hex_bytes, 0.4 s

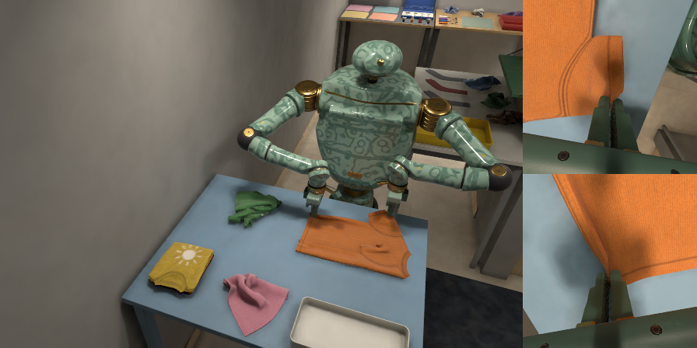R 193 1040 1124, 0 100 1, -36 1 -93, 5. L 479 1010 1094, 0 100 2, 35 -2 94, 4. Base. Camera 1072, -1 60 80, 100 2 0

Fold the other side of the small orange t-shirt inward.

7FD87D77096380780AF1780168B69F6FB7FE7FDF17800800800
